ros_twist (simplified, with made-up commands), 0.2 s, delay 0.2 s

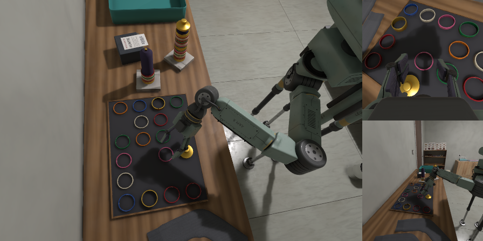R 800 154 68, 53 38 -76, 47 -88 -11, 68. Base. Camera 881 383 841, -17 -39 -91, -98 20 9

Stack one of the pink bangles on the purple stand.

twist: {linear: {x: 0.021, y: 0.010, z: -0.065}, angular: {x: 0.00, y: 0.00, z: 0.00}}
gripper: {position: 0.068}
cmd_vel: {linear: {x: 0.000, y: 0.000}, angular: {z: 0.00}}
